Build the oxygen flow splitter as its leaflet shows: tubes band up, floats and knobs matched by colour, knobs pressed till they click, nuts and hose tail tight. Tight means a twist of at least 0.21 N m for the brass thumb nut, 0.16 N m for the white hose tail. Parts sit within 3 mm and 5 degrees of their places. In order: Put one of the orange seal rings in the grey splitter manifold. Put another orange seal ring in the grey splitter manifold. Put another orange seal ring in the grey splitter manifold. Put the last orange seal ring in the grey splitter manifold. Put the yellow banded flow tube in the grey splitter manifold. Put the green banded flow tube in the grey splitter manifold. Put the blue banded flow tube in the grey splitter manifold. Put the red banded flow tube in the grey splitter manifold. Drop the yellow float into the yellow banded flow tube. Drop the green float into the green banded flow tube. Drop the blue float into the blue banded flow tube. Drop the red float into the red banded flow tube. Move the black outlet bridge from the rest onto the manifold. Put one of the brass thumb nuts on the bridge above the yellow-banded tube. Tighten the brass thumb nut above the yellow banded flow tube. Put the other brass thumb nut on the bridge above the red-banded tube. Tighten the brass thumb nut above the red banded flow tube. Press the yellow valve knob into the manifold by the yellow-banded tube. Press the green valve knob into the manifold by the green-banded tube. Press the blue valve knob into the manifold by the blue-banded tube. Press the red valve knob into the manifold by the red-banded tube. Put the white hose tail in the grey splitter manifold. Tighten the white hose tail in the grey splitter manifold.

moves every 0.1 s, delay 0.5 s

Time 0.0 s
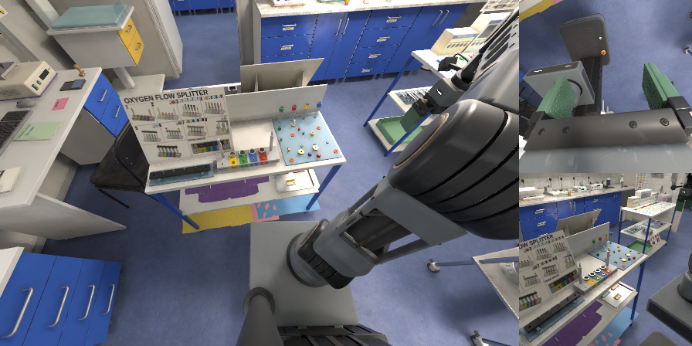C559 R609581334500600500600500501094e551534273

hold
B505500502
B518500506
B534500511
B546501515
B551501518
B550501517
B542501513
B527500508
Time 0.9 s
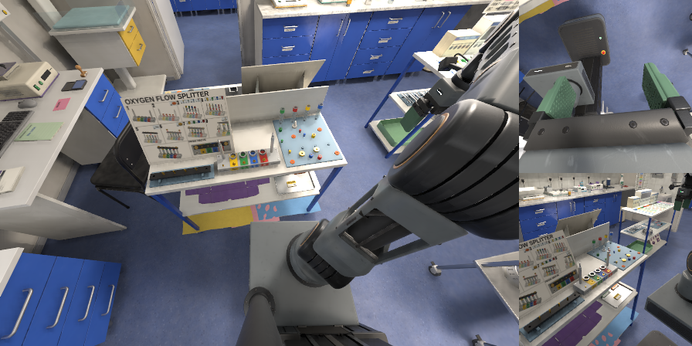C559 R609580334500600500600500501094e551534273

B511500502
hold
hold
hold
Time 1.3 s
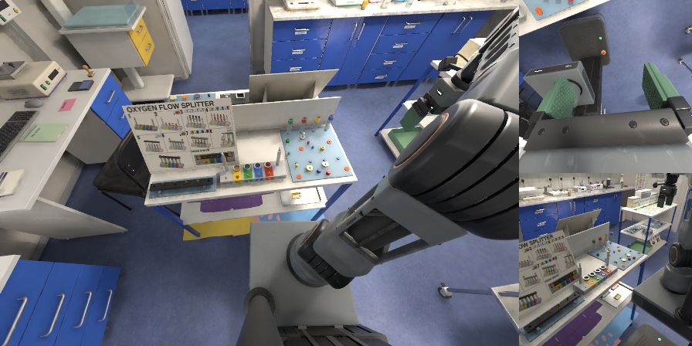C559 R609581334500600500600500501094e551534270

hold
hold
hold
R500504500e500504500
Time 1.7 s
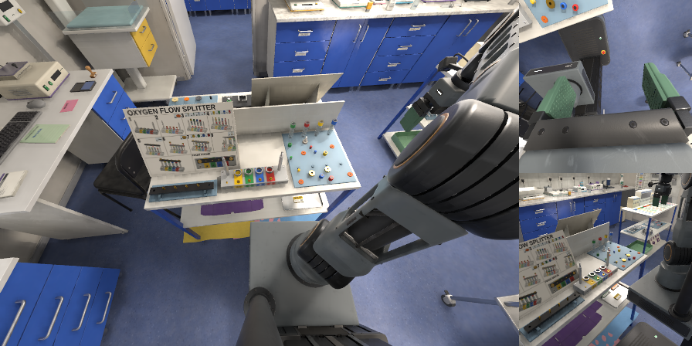C559 R609581334500600500600500501094e551534273

R500509500e500509500
R500514500e500515500
R500518500e500519500
R500523500e500521500
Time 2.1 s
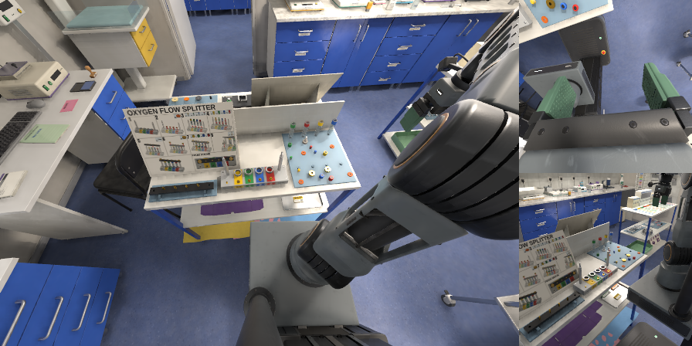C559 R609581334500600500600500501094e551534273

R500528500e500521500
R500526500e500521500
R500521500e500521500
R500520500e500521500
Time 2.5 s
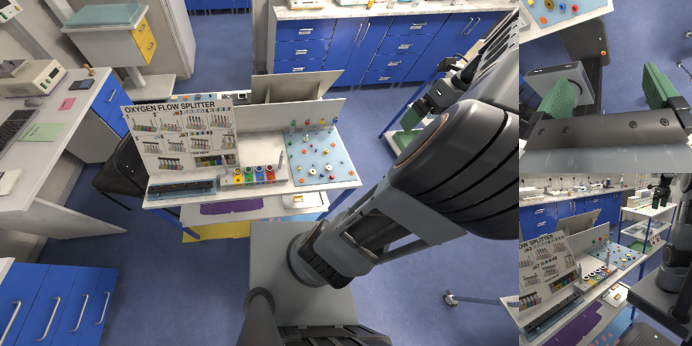C559 R609581334500600500600500501094e551533273

R500519500e500521500
R500520500e500521500
R500521500e500521500
R500521500e500521500
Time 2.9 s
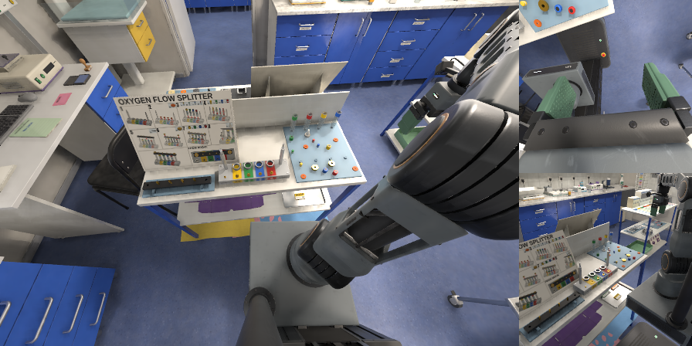C559 R609582334500600500600500501094e551534273

R500521500e500521500
R500520500e500521500
R500520500e500521500
R500520500e500521500
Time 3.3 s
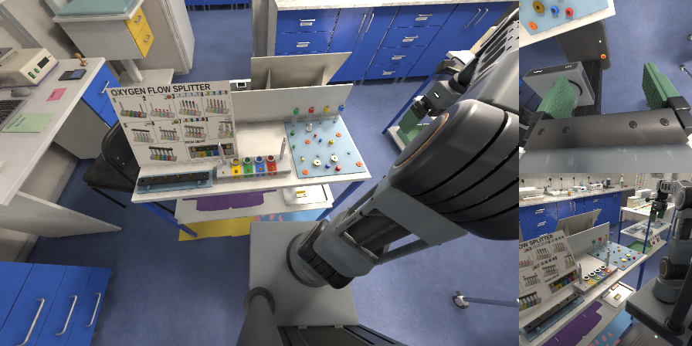C559 R609582334500600500600500501094e551533273

R500521500e500521500
R500521500e500521500
R500521500e500521500
R500521500e500521500
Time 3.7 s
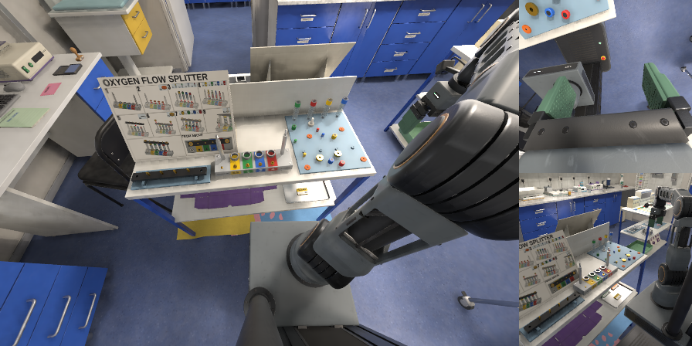C559 R609582334500600500600500501094e551534273

R500520500e500521500
R500519500e500521500
R500516501e500521500
R500511501e500516500
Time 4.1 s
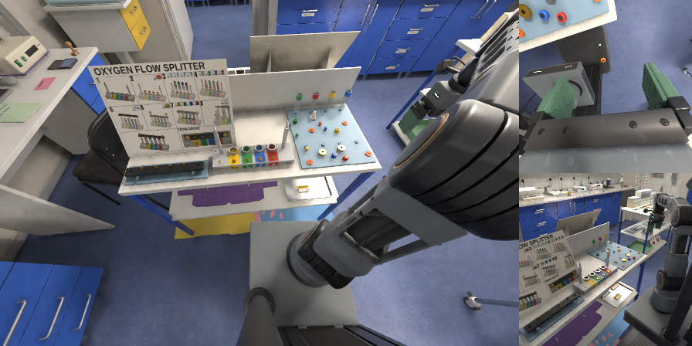C559 R609582334500600500600500501094e551533273

R500505500e500508500
hold
hold
hold
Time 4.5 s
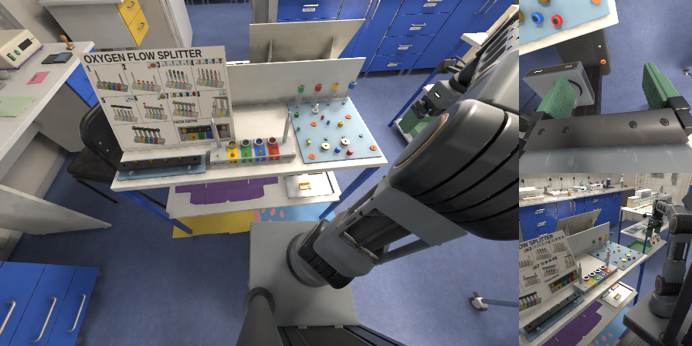C559 R609582334500600500600500501094e551533273

hold
R500509505500499500500
R499519511500498500500
R498532518500496500500
R498541523500495500460
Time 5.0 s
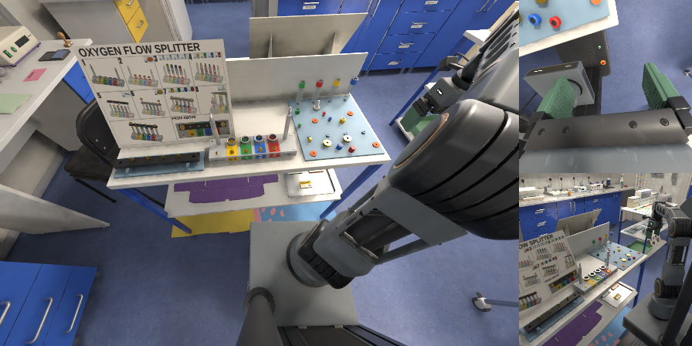C559 R609580334500600500600500501094e551534273

R498545525500495500460
R498545525500496500460
R498541523501497500460
R498536520501498500460
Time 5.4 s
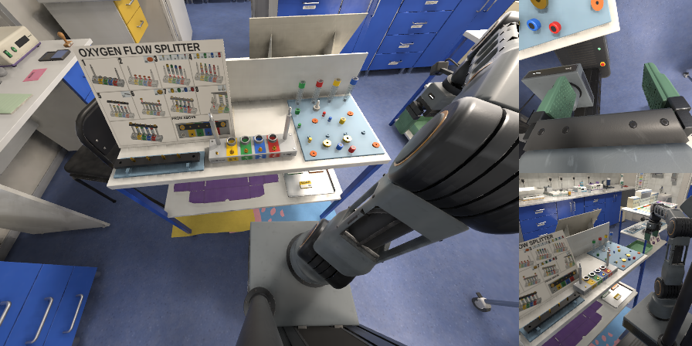C559 R609588338500600500600500504094e552535275

R499527515501499500467
R499518510
R500509505
hold
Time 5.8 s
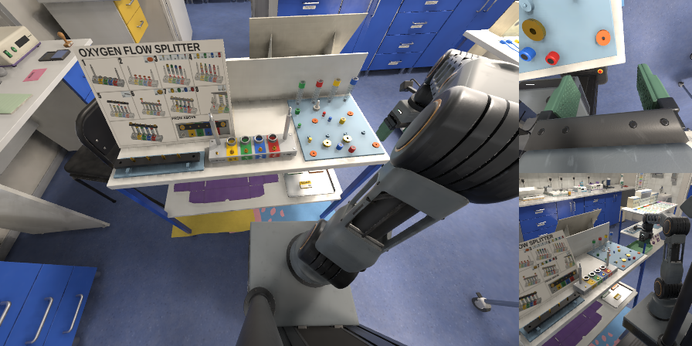C559 R608604347500600500600500510075e556536281

hold
hold
R500507500
R501514500
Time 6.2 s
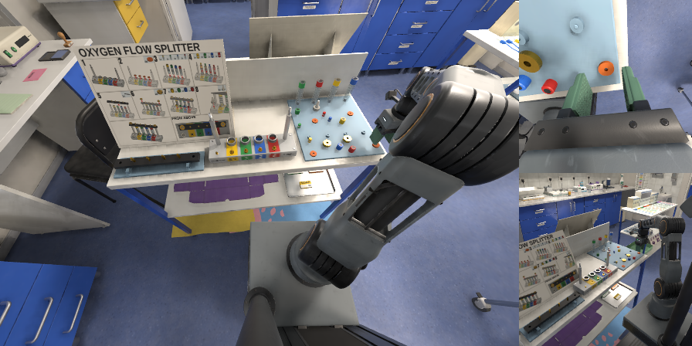C559 R608615353500600500599500511039e560539288

R501516500
R500513500
R500507500
hold
hold
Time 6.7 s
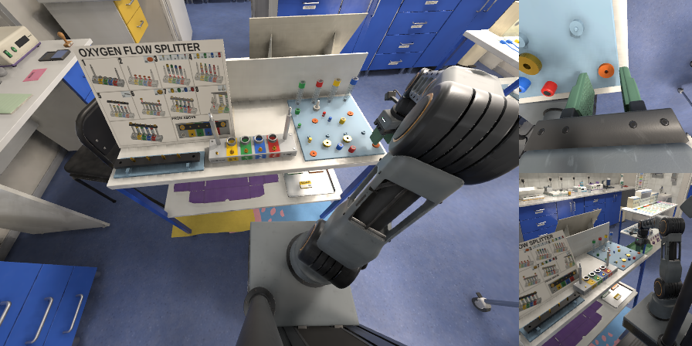C559 R608617353500600501599500511038e561539289

R500500500500500500481
hold
hold
hold
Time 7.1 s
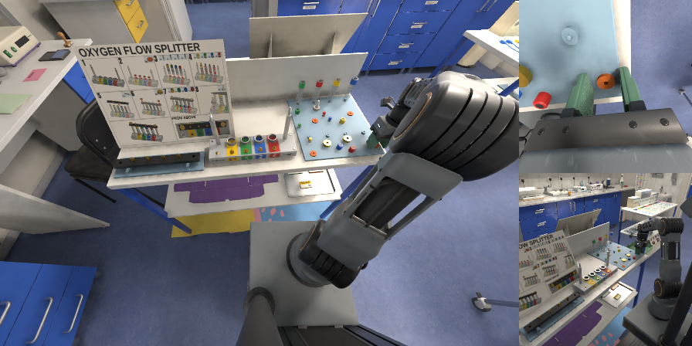C559 R608621353500600501599500511038e561540290

hold
hold
hold
R500500500500500500497
hold
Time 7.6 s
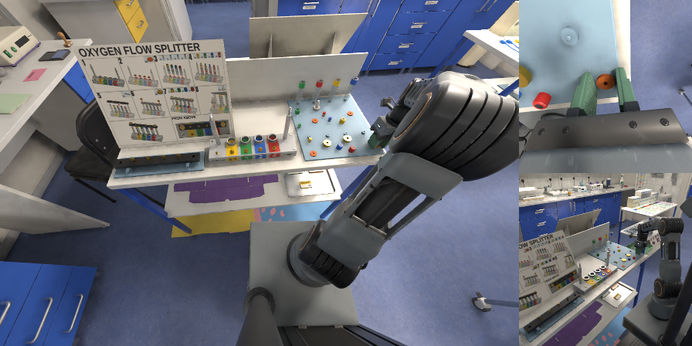C559 R608621353500600501599500511024e561540290

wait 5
R500492500
R497483500
R485476500
R472473500
R461473499
R454474499
